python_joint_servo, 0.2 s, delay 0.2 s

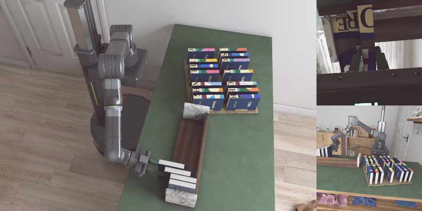R joints 76 73 50 84 70 -120, 422 -623 102, 96 0 -27, 0 100 0, 24. Torso joints 504. Base. Camera 531 -1148 1281, -14 59 -80, 97 23 0
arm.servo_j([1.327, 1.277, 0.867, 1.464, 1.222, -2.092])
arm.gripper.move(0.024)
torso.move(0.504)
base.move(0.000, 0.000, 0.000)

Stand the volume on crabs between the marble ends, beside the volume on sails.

arm.servo_j([1.292, 1.300, 0.825, 1.480, 1.196, -2.071])
arm.gripper.move(0.000)
